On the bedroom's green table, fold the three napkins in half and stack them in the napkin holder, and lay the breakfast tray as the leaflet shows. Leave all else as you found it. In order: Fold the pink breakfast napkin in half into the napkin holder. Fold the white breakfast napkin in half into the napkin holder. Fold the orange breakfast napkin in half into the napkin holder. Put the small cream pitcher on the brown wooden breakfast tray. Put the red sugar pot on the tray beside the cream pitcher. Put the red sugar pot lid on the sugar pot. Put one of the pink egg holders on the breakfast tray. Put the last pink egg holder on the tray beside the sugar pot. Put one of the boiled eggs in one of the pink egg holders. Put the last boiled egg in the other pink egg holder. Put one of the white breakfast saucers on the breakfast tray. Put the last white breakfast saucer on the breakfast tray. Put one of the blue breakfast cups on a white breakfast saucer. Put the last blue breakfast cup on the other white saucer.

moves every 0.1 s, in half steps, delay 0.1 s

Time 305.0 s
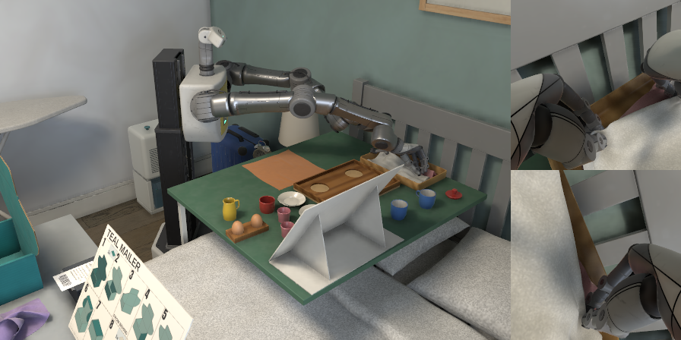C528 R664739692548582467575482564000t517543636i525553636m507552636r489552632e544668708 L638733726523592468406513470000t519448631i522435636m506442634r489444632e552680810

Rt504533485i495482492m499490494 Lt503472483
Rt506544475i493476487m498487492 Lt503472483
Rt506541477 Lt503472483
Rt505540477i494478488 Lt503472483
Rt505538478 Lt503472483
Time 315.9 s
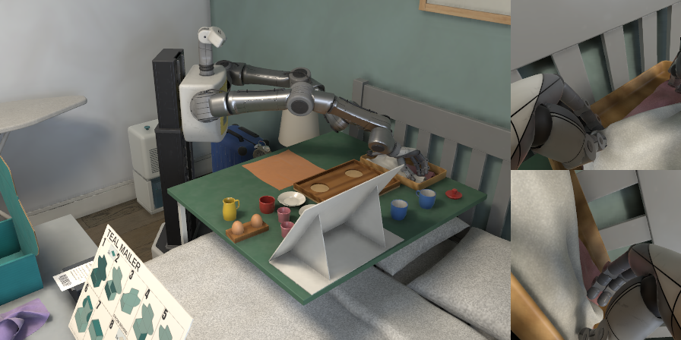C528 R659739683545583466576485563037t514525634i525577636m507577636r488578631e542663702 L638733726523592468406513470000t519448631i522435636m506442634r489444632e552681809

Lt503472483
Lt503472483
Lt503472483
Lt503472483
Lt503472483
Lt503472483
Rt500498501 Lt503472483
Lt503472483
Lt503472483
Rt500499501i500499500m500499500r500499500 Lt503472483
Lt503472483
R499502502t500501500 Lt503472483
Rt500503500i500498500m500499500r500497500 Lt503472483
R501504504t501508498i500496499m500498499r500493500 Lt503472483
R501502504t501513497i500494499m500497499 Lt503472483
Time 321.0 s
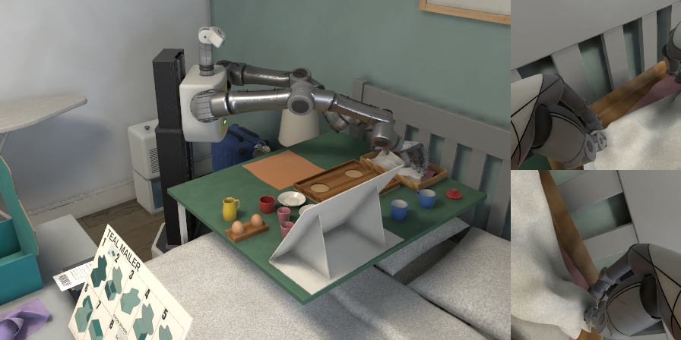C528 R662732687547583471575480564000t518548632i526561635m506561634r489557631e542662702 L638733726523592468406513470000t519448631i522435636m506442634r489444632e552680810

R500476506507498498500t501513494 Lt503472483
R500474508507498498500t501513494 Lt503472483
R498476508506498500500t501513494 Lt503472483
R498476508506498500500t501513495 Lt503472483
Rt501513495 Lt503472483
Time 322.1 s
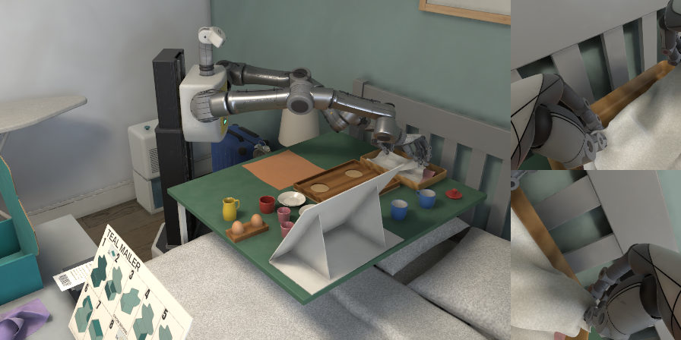C528 R663726689549584478573474563000t518548632i526561635m506561634r489557631e542661701 L638733726523592468406513470000t519448631i522435636m506442634r489444632e552680810

R502498507501502498500t501513495 Lt503472483
R506498510499502496500t501513495 Lt503472483
R508498510500502494500t501513494 Lt503472483
R509500513500502494500t501513494 Lt503472483
R509504513499502496500t501513494 Lt503472483
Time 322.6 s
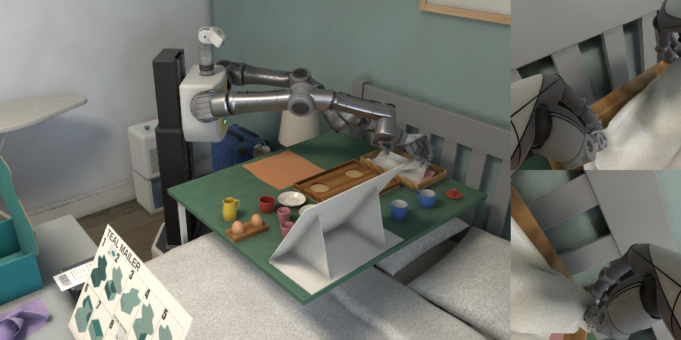C528 R666726690552583477573472562000t518548632i526562635m506561634r489557631e543665703 L638733726523592468406513470000t519448631i522435636m506442634r489444632e552680810

R508506510499502496500t501513494 Lt503472483
R506510510499502496500t501513495 Lt503472483
R506508510497502495500t501513495 Lt503472483
R506506510497502495500t501513495 Lt503472483
R504506509t501513494 Lt503472483
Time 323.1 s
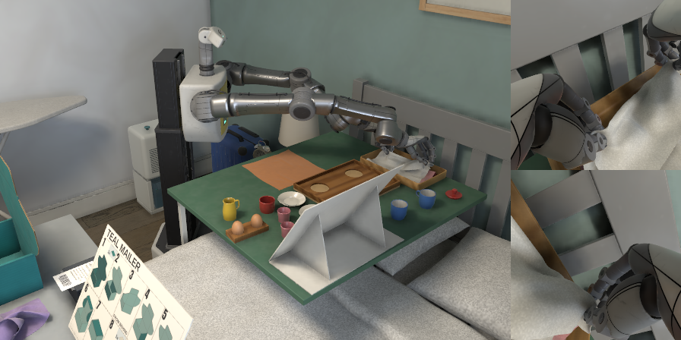C528 R670729692554581475573470561000t518548632i526562635m506561634r489557631e544671707 L638733726523592468406513470000t519448631i522435636m506442634r489444632e552680810

R500504508t501513494r500499500 Lt503472483
R497500505499500498500t501513494m500496498 Lt503472483
Rt501513494 Lt503472483
Rt501513494 Lt503472483
Rt501513495 Lt503472483
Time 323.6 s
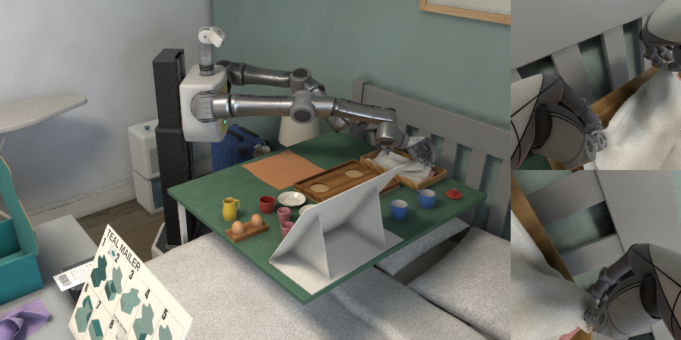C528 R671730693555580475573469561000t518548632i526562635m506560634r489556631e545673708 L638733726523592468406513470000t519448631i522435636m506442634r489444632e552680810

Rt501513495 Lt503472483
Rt501513495 Lt503472483
Rt501513494 Lt503472483
Rt501513494 Lt503472483
Rt501513494 Lt503472483
Rt501513494e507528514 Lt503472483
R493498504t501513495 Lt503472483
R496498509t501513495 Lt503472483
R497500505t501513495 Lt503472483
R500504508501502498500t501513494 Lt503472483
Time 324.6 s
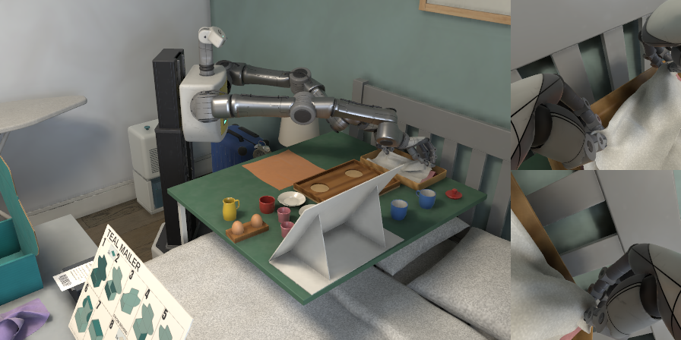C528 R671730693555580475573469561000t518548632i526562635m506561634r489556631e545677710 L638733726523592468406513470000t519448631i522435636m506442634r489444632e552680810

R499508510499502496500t501513494 Lt503472483
R497508510t501513494 Lt503472483
R494506509t501513495 Lt503472483
R490512506t501513495 Lt503472483
R489506503t501513495e497520503 Lt503472483
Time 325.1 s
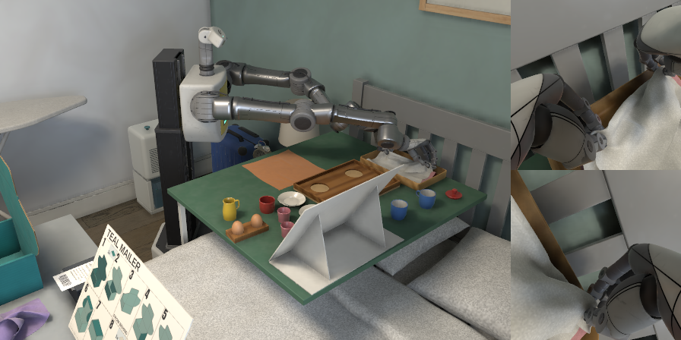C528 R673733694556579474573468561000t518548632i526562635m506561634r489556631e546686713 L638733726523592468406513470000t519448631i522435636m506442634r489444632e552680810

Rt501513494e502506501 Lt503472483
Rt501513494 Lt503472483
Rt501513494 Lt503472483
Rt501513494 Lt503472483
Rt501513495 Lt503472483
Rt501513495 Lt503472483
Rt501513495 Lt503472483
R489496503t501513494 Lt503472483
R487498501t501513494e499498496 Lt503472483
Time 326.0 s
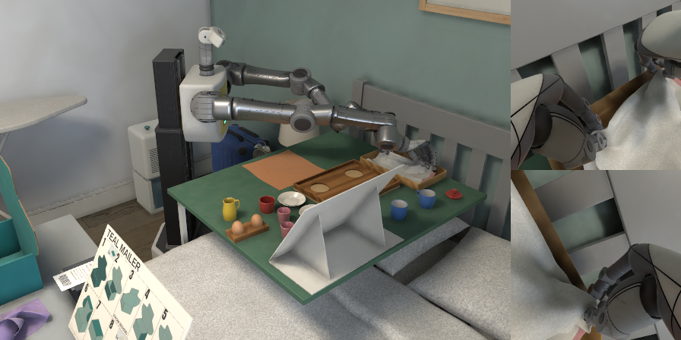C528 R673734694556579474573468561000t518548632i526562635m506561634r489556631e546686713 L638733726523592468406513470000t519448631i522435636m506442634r489444632e552680810

R486502498t501513494e499488489 Lt503472483
R485500496t501513494 Lt503472483
R484500498t501512495r500501500 Lt503472483
R484500498498498501500t499502498i498497498m500503500r500507501 Lt503472483
R486502498t497485501i499510500m501513501r500512500 Lt503472483
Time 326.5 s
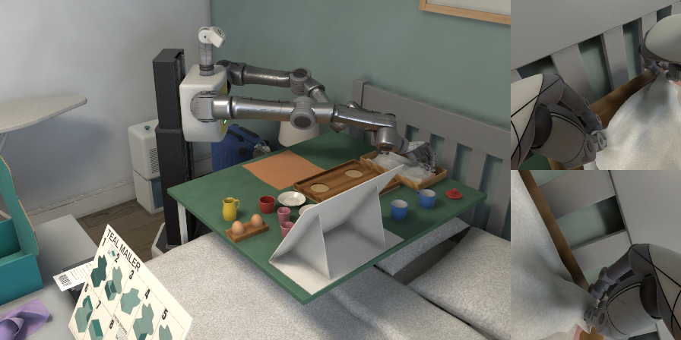C528 R672735693556579474573468561000t518548632i526562635m506561634r489557631e545680709 L638733726523592468406513470000t519448631i522435636m506442634r489444632e552680810

R486498498t496475502i499517501m500516501r500522500 Lt503472483
R484496500t496476502i500518501m500515501 Lt503472483
R484494500i500509500 Lt503472483
R485494500t499495500 Lt503472483
R488496499 Lt503472483
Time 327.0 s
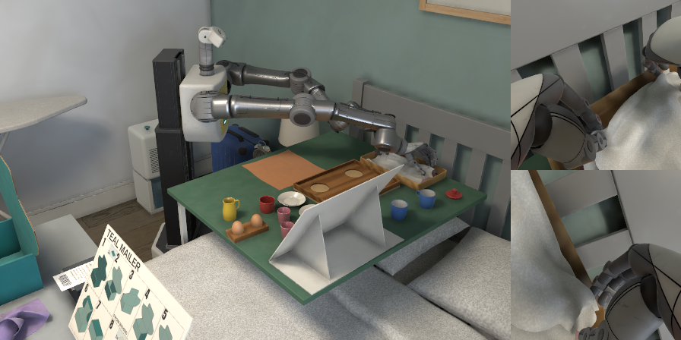C528 R670735692556579474572469562041t514522634i525579635m506579635r489580632e544675706 L638733726523592468406513470000t519448631i522435636m506442634r489444632e552680810

R488496497 Lt503472483
R488496499 Lt503472483
R488496499 Lt503472483
R488496497 Lt503472483
R488496497 Lt503472483
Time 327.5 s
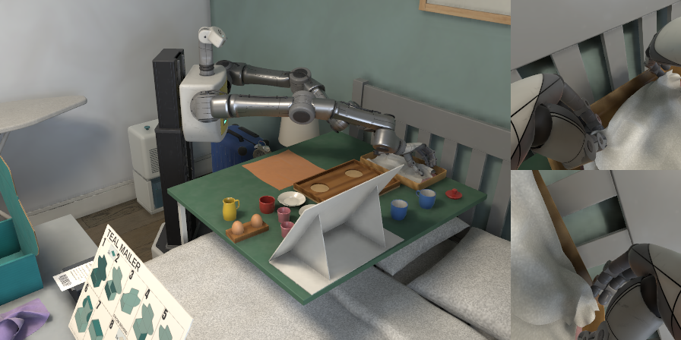C528 R668735691556579474572469562042t514521634i525579635m506580635r489580632e544672703 L638733726523592468406513470000t519448631i522435636m506442634r489444632e552680810

R488496499 Lt503472483
R488496499 Lt503472483
Lt503472483
Lt503472483
Lt503472483
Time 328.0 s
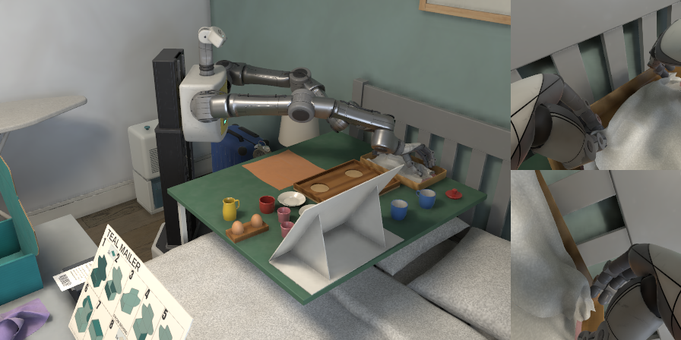C528 R667735690556579474572469562042t514521634i525579635m506580635r489580632e543670702 L638733726523592468406513470000t519448631i522435636m506442634r489444632e552680810

Lt503472483
Lt503472483
Lt503472483
Lt503472483
R493496502 Lt503472483
Lt503472483
Lt503472483
Lt503472483
Lt503472483
R495494503 Lt503472483
R495488503t500501500m500499500r500499500 Lt503472483
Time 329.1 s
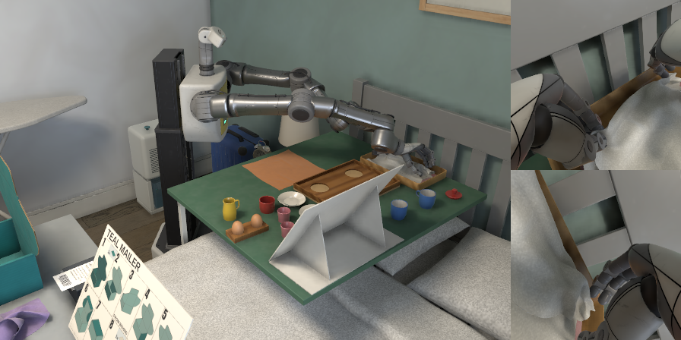C528 R667735690556579474572469562042t514521634i525579635m506580635r489580632e543669701 L639733726523592468406513470000t519448631i522435636m506442634r489444632e552680810

R495484503t501504500i500497500m500496500r500496500 Lt503472483
R493482502t501507500i500494500m500493500r500492500 Lt503472483
R493486502499500502500t502510500i500491500m500490500r500490500 Lt503472483
R491492502497500503500t502510501i500490501m500489500r500489500 Lt503472483
R491496504497500503500t501509500i500489500m500489499 Lt503472483
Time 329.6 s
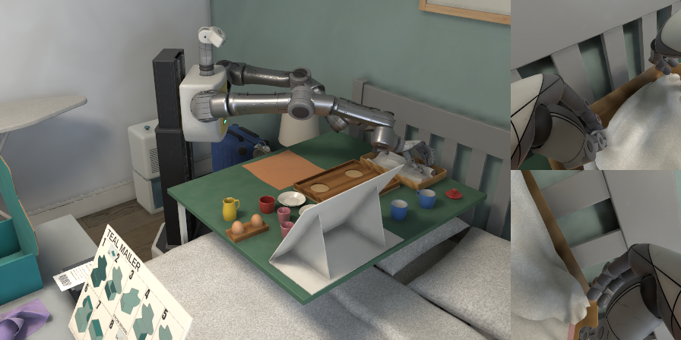C528 R667732690555579474573470562025t515530634i525572635m506571636r489571632e543666702 L638733726523592468406513470000t519448631i522435636m506442634r489444632e552680810

R489496503497500505500t501508501i500495500m500495500r500494500 Lt503472483
R489496503497500505500t501503500i500495500m500496500r500496500 Lt503472483
R489496503495500505500t500501500i500499500m501500500 Lt503472483
R489496501t500505498i500494499m500497499 Lt503472483
R491494502497500505500t500502500i500498500m500499500 Lt503472483
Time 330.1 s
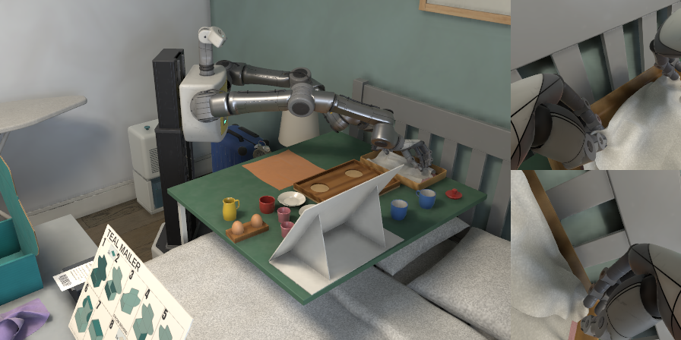C528 R665732690552581471574475563009t516538634i525563636m507562635r489562632e543664704 L638733726523592468406513470000t519448631i522435636m506442634r489444632e552680810

R491494502497500505500t500505499i500496499m500498500 Lt503472483
R491496504495500505500t501511497i499494498m500497499 Lt503472483
R489498503t500499500i500501500m500501500 Lt503472483
R489496503497500503500m500501500 Lt503472483
R491498502497500503500 Lt503472483
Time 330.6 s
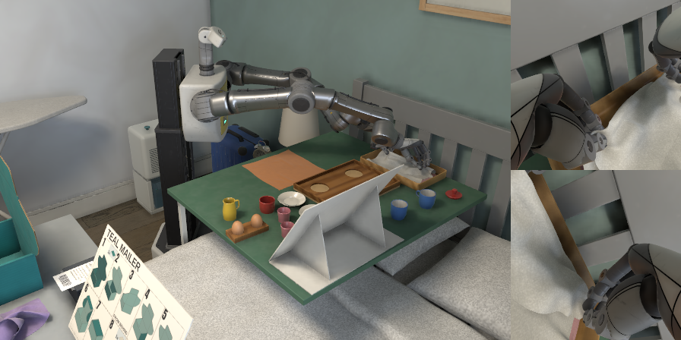C528 R663732690549582469575480564000t518544633i524559635m506560635r489562632e543661706 L639733726523592468406513470000t519448631i522435636m506442634r489444632e552680810

R495504505 Lt503472483
R497510503 Lt503472483
R498510501 Lt503472483
R498510501 Lt503472483
R497510503 Lt503472483
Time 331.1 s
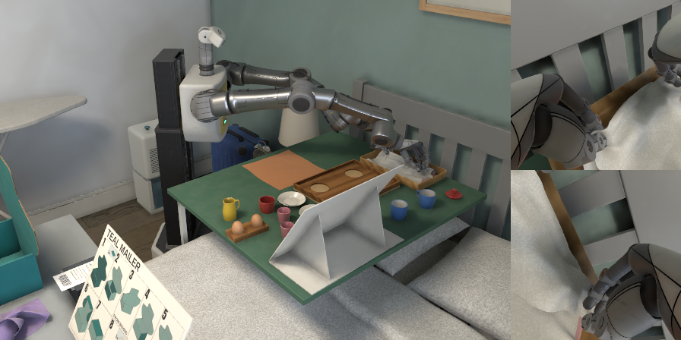C528 R663734690547582468575482564005t517540634i525561635m507561635r489562632e543664706 L639734726523592468406513470000t519448631i522435636m506442634r489444632e552680809

R495510503 Lt503472483
R495508503 Lt503472483
R497508503 Lt503472483
R497506503 Lt503472483
R495504503 Lt503472483
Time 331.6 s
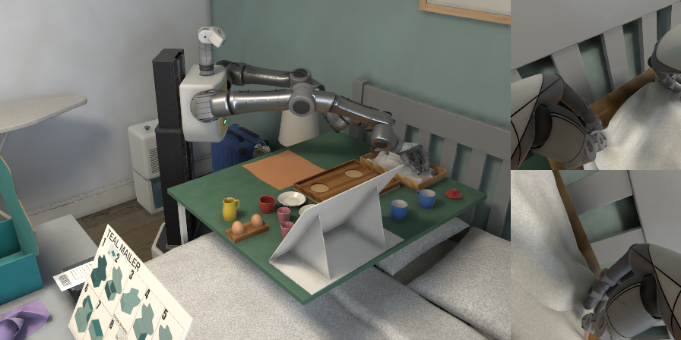C528 R663737690547582468575482564005t517540634i525561635m507561635r489562632e544666706 L638733726523592468406513470000t519448631i522435636m506442634r489444632e552680810

R496502501 Lt503472483
R496502501 Lt503472483
R495504503 Lt503472483
Lt503472483
Lt503472483
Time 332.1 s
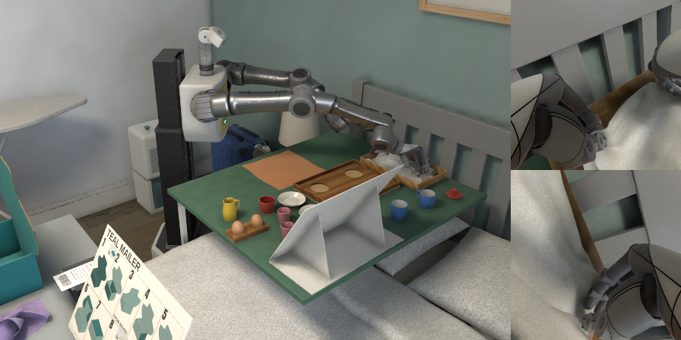C528 R663739690548582468575482564005t517540634i525561635m507561635r489562632e544667706 L638733726523592468406513470000t519448631i522435636m506442634r489444632e552680810

Lt503472483
Lt503472483
Lt503472483
Lt503472483
Lt503472483
Lt503472483
R496498501499500502500 Lt503472483
R496500501 Lt503472483
R495500503 Lt503472483
R492498500498502499500 Lt503472483
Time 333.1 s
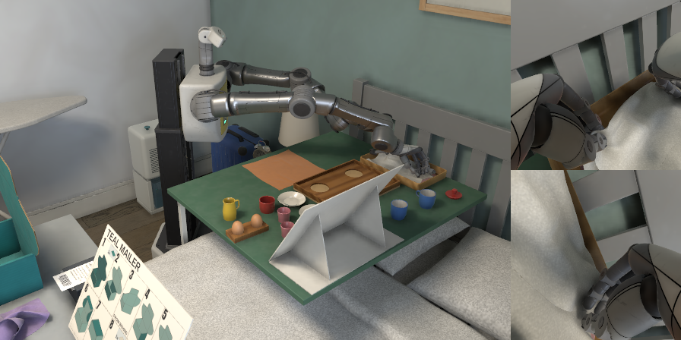C528 R663740690547582468575483564005t517540634i525561635m507561635r489562632e544668707 L639734726523592468406513470000t519448631i522435636m506442634r489444632e552680810

R489496495498502501500 Lt503472483
R485498494 Lt503472483
R483498493 Lt503472483
R484498492499502502500 Lt503472483
R486498490 Lt503472483
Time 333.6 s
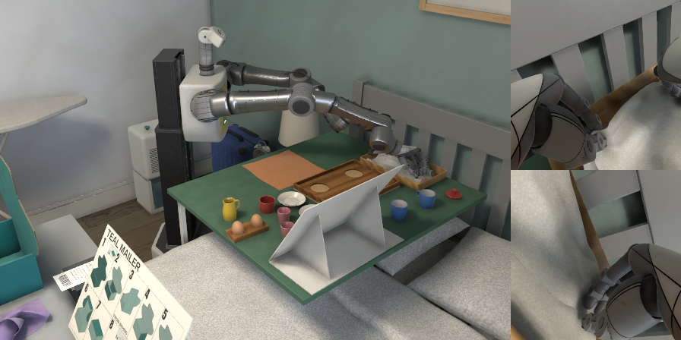C528 R660740688545583466576484563005t517540634i525561635m507561635r489562632e543664705 L638733726523592468406513470000t519448631i522435636m506442634r489444632e552680810

R486498492 Lt503472483
R484498492498502501500 Lt503472483
R486498492 Lt503472483
Lt503472483
Lt503472483
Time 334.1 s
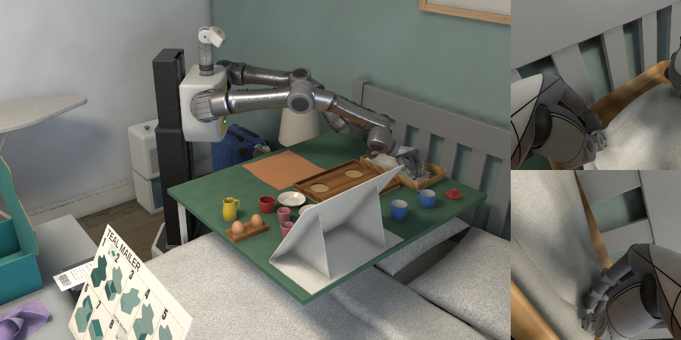C528 R658740685544583465577485562005t517540634i525562636m507561635r489562632e542661703 L638733726523592468406513470000t519448631i522435636m506442634r489444632e552680809

Lt503472483
Lt503472483
Lt503472483
Ri500499500 Lt503472483
R496494501 Lt503472483
R496488501501498498500t500499501i501500500m500501501r500501500 Lt503472483
R498482501503498497500t499495500i501504499m500505500r500504500 Lt503472483
R497478503503498497500t499492500i500508500m500508500r500507500 Lt503472483
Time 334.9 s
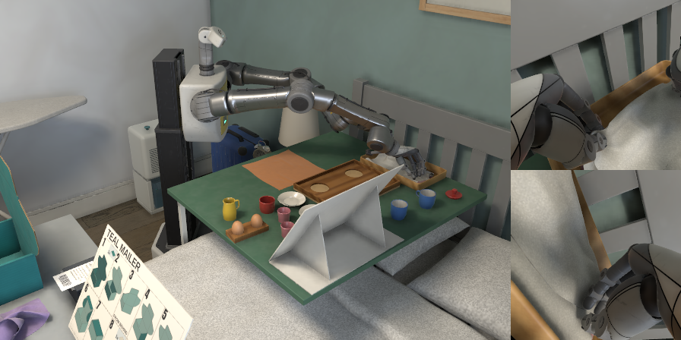C528 R658738685545582466576484563008t517539634i525562635m507563635r489564632e541660702 L638734726523592468406513470000t519448631i522435636m506442634r489444632e552680809

R495478503501500496500t498490500i499511500m500510500r500510500 Lt503472483
R496480501501500496500 Lt503472483
R501484504503498497500i500504500 Lt503472483
R508488508503498497500 Lt503472483
R514490510503500495500 Lt503472483
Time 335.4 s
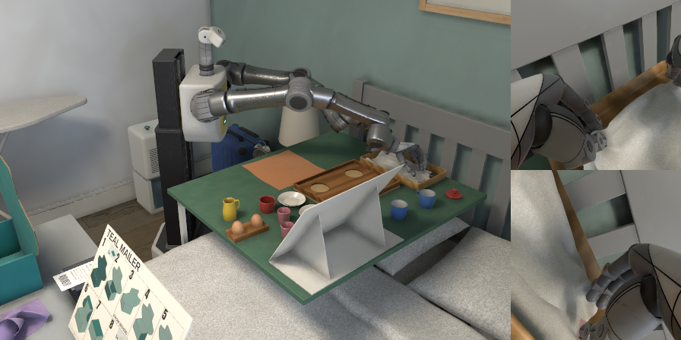C528 R659734686548582468575480563028t515529634i525572635m507572635r489573632e541658700 L638733726523592468406513470000t519448631i522435636m506442634r489444632e552680810

R517490515503500495500 Lt503472483
R515490514503498495500 Lt503472483
R515490514503498495500 Lt503472483
R515490512503500495500 Lt503472483
R515492512503500495500 Lt503472483
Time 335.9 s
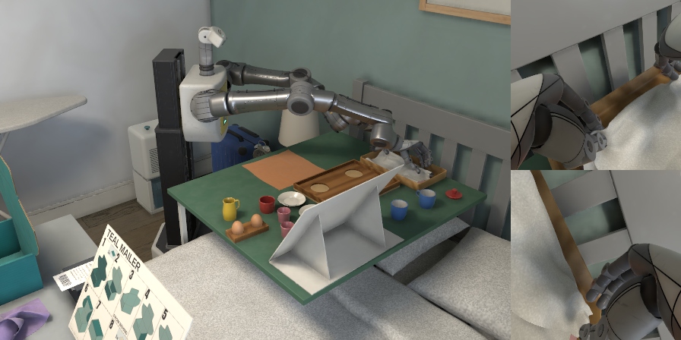C528 R664732689552581471574475563028t515529634i525572635m507573635r489573632e542664702 L638733726523592468406513470000t519448631i522435636m506442634r489444632e552680810

R515490512503500495500 Lt503472483
R515490512503498495500 Lt503472483
R510492511 Lt503472483
R500496506501500498500 Lt503472483
Lt503472483
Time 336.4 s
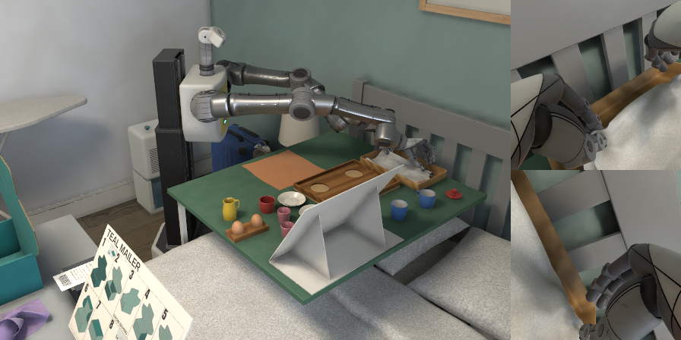C528 R669731691554580474572471563028t515529634i525572635m507573635r489573632e544669705 L639734726523592468406513470000t519448631i522435636m506442634r489444632e552680810

Lt503472483
Lt503472483
R491498504500498500500 Lt503472483
R486502505499498502500 Lt503472483
R482504506497496503500 Lt503472483
